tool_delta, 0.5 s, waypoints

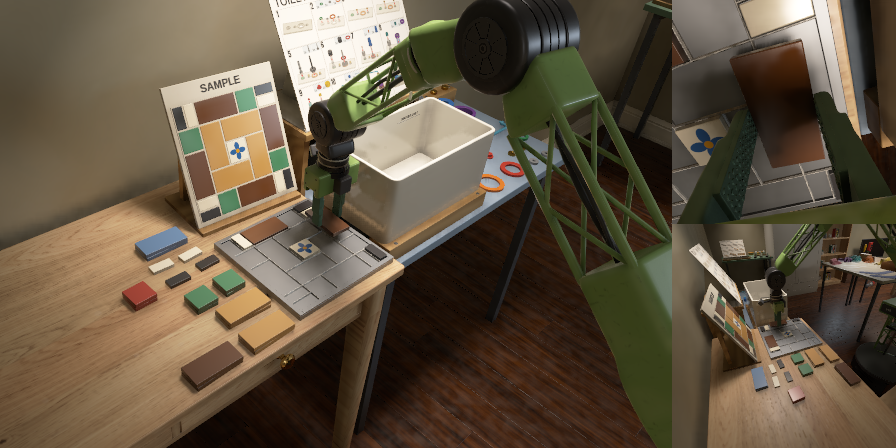R 63 844 1109, 0 100 1, 75 -1 66, 46. Base. Camera 890, 6 61 79, 100 -10 0

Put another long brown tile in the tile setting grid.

R503516511501500493491 B500500500
